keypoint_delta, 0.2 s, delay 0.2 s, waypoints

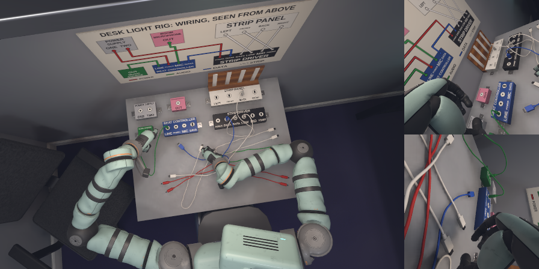R 32 1108 114, 24 87 44, -88 1 47, 14, tips 14 21 91, 14 58 91, 6 37 63. L -196 894 125, 0 100 -1, -45 -1 -89, 11, tips 14 -23 91, 14 -57 91, 5 -36 62. Base. Camera 1150, -2 99 17, 100 2 0

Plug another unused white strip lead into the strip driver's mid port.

R492521490516485517508484523t500500500i500501500m500500500 L500500500502501504498501496t500501500i500501500m500500501 B500500500
